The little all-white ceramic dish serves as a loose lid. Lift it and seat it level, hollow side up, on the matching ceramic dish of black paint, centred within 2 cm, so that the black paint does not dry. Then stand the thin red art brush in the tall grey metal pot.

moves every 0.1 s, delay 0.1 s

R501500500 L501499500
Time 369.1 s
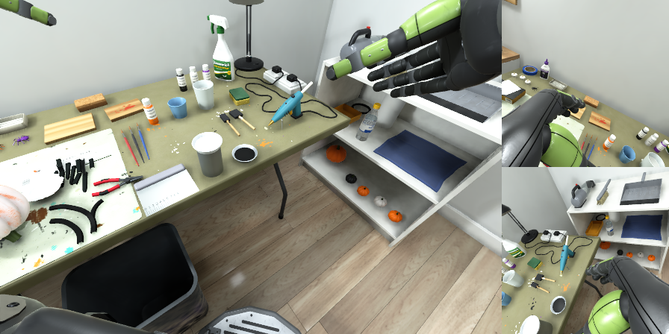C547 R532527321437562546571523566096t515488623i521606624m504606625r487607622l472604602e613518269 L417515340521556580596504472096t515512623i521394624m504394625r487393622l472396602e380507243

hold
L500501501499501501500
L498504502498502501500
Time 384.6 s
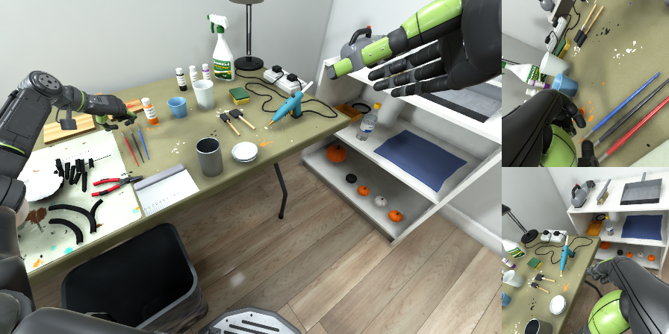C547 R532527321437562546571523566096t515488623i521606624m504606625r487607622l472604602e614518269 L389607399486594530416505446010t517472606i518437607m506457574r490460566l479461559e389571303

L496516500
L501507499
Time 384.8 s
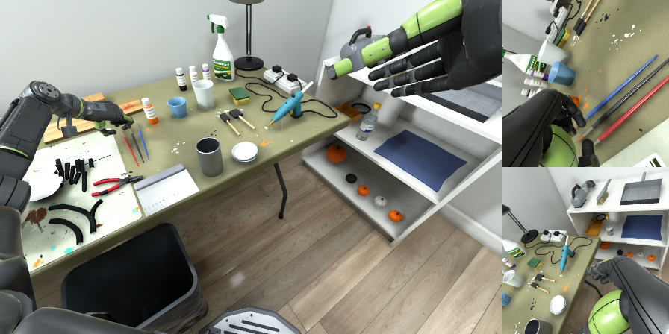C547 R532527321437562546571523566096t515488623i521606624m504606625r487607622l472604602e614518269 L385613400485594530419505442009t518471606i518436607m506457574r490460566l479461560e390572303

L501501499
hold
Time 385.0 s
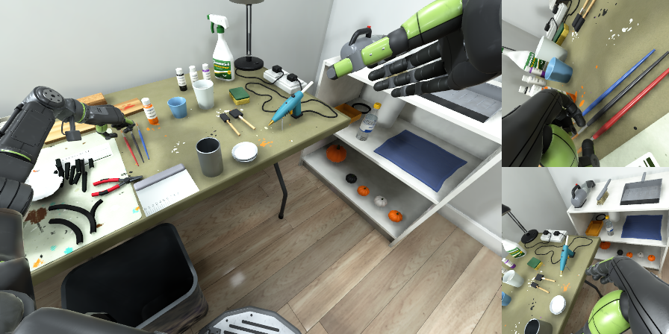C547 R532527321437562546571523566096t515488623i521606624m504606625r487607622l472604602e614518269 L385615400485594530419505441009t518471606i518436607m506457575r490460567l478461560e390573302

hold
L501506498
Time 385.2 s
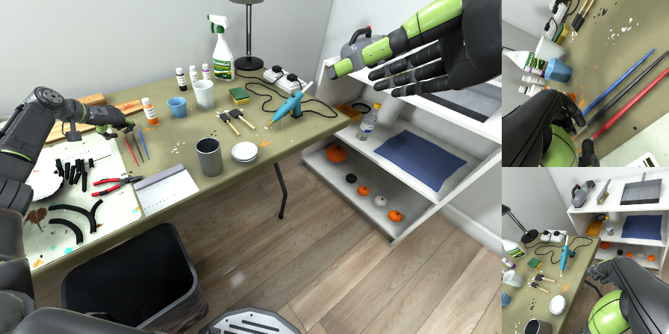C547 R532527321437562546571523566096t515488623i521606624m504606625r487607622l472604602e614518269 L385615400484594530419505441010t518471606i518436607m506457575r490460567l478461560e390573302

L501513497
L499513497
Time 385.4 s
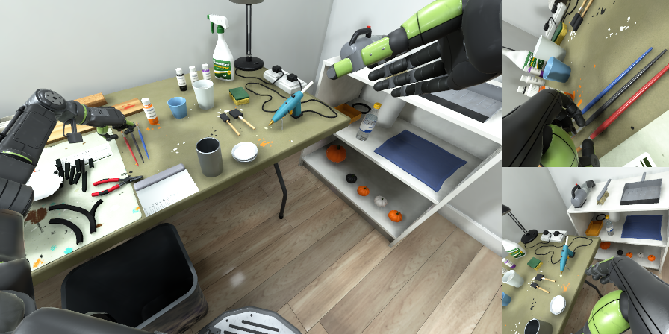C547 R532527321437562546571523566096t515488623i521606624m504606625r487607622l472604602e614518269 L385617400484594530419505441010t518471606i518436607m506457575r490460567l478461560e390574302

L497510497
L498507497
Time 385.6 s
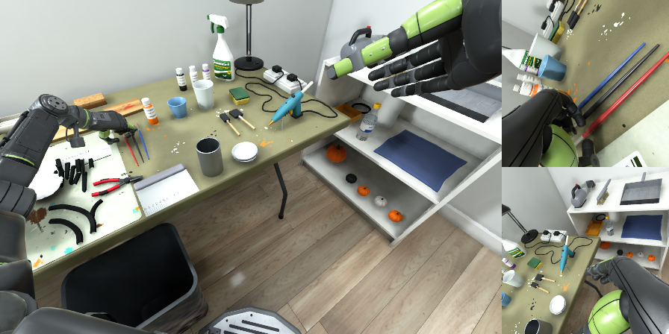C547 R532527321437562546571523566096t515488623i521606624m504606625r487607622l472604602e614518269 L385620399485594530419505441010t518471606i518436607m506457575r490460567l478461560e390575302

L499506497
L499504497
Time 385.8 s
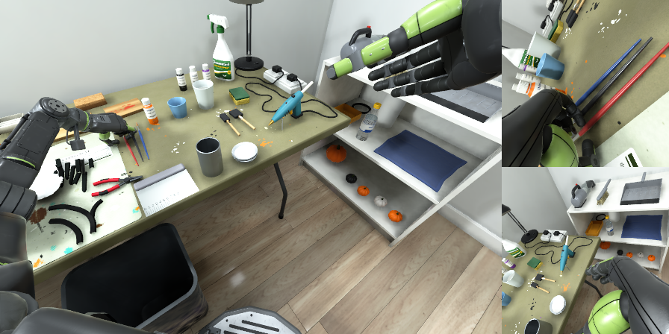C547 R532527321437562546571523566096t515488623i521606624m504606625r487607622l472604602e614518269 L384621399485594530419506441010t518471606i518435607m506457575r490460567l478461560e390576302

Li500501501
hold
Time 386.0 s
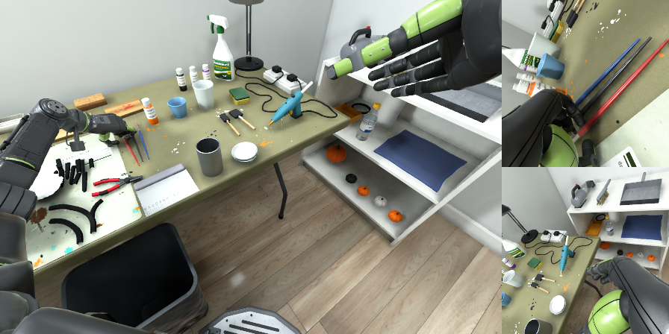C547 R532527321437562546571523566096t515488623i521606624m504606625r487607622l472604602e613518269 L384622399485594531419506441010t518471606i518435607m506457575r490460567l478461560e390576302

L501503499499501501500
hold
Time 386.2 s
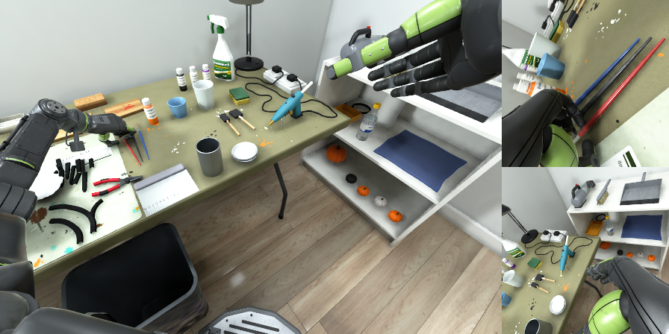C547 R532527321437562546571523566096t515488623i521606624m504606625r487607622l472604602e613518269 L384622399485594531419506441009t518471606i518436608m506457575r490460567l478461560e390576302

hold
L500504498t500496500i501505500
